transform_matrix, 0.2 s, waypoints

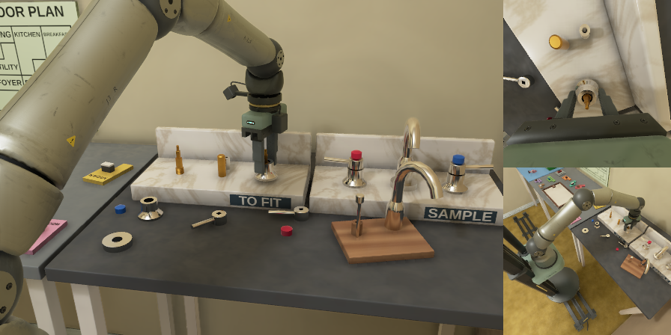R 668 -171 74, 0 0 -100, 95 -32 0, 42. Base. Camera -247 -346 460, 90 20 -39, 21 -98 -3
matrix: 0.324 0.946 -0.003 0.668 0.946 -0.324 0.002 -0.171 0.001 -0.003 -1.000 0.074; gripper: 0.042
base: 0.000 0.000 0.000

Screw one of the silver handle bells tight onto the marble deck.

matrix: -0.526 0.851 -0.003 0.668 0.851 0.526 -0.002 -0.171 0.000 -0.003 -1.000 0.073
base: 0.000 0.000 0.001
